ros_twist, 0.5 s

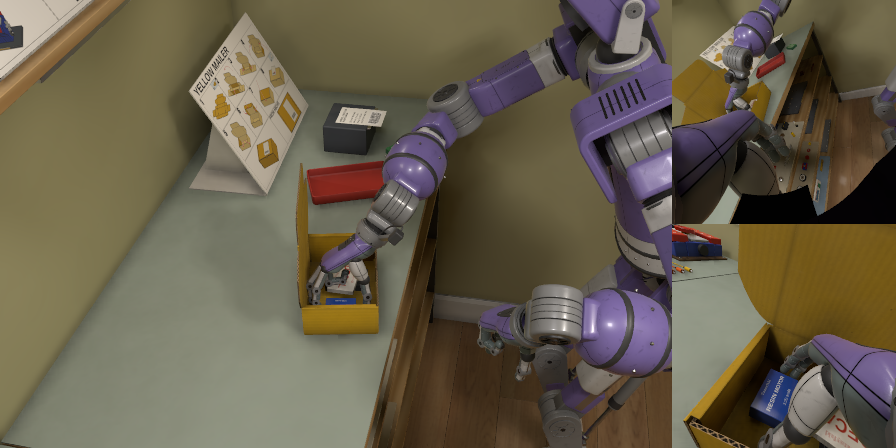R 542 161 843, -2 31 -95, 100 7 0, 79, tips 15 0 125, 24 93 125, 6 94 125, -10 40 65. L 258 392 951, 0 0 -100, -50 87 0, 54, tips 15 -13 124, 24 -81 125, 6 -81 126, -10 -40 66. Base. Camera 419 1296 1921, 9 -79 -61, -100 -8 -4

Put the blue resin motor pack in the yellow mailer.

right_twist: {linear: {x: -0.006, y: -0.004, z: 0.090}, angular: {x: -0.01, y: 0.01, z: 0.00}}
right_gripper: {position: 0.079}
right_thumb: {thumb_x: 0.000, thumb_y: 0.000, thumb_z: 0.000}
right_index: {index_x: 0.000, index_y: 0.000, index_z: 0.000}
right_middle: {middle_x: 0.000, middle_y: -0.003, middle_z: 0.000}
right_ring: {ring_x: 0.000, ring_y: 0.000, ring_z: 0.000}
left_twist: {linear: {x: 0.000, y: 0.000, z: 0.000}, angular: {x: 0.00, y: 0.00, z: 0.00}}
left_gripper: {position: 0.054}
left_thumb: {thumb_x: 0.000, thumb_y: 0.000, thumb_z: 0.000}
left_index: {index_x: 0.000, index_y: 0.000, index_z: 0.000}
left_middle: {middle_x: 0.000, middle_y: 0.000, middle_z: 0.000}
left_ring: {ring_x: 0.000, ring_y: 0.000, ring_z: 0.000}
cmd_vel: {linear: {x: 0.000, y: 0.000}, angular: {z: 0.000}}
